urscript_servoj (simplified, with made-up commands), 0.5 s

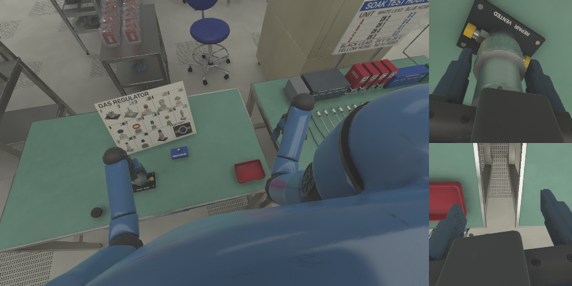R joints 43 11 100 0 -111 -43, 385 -496 177, 0 0 -100, 0 -100 0, 94. L joints -3 9 86 0 -94 -167, 490 197 83, 0 0 -100, -18 98 0, 68. Torso joints 828. Base. Camera 91 -25 916, 45 -19 -87, -39 -92 0
right: servoj([0.7427, 0.1876, 1.7448, -0.0002, -1.9326, -0.7427])
right: rq_move(0)
left: servoj([-0.0468, 0.1502, 1.4982, -0.0007, -1.6481, -2.9159])
left: rq_move(72)
set_torso([0.828])
set_base([0.000, 0.000, 0.0000])

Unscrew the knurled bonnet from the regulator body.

right: servoj([0.7427, 0.1869, 1.7462, -0.0002, -1.9330, -0.7428])
left: servoj([-0.0473, 0.1511, 1.4985, -0.0007, -1.6502, -2.9203])
left: rq_move(188)
set_base([0.000, 0.000, 0.0001])
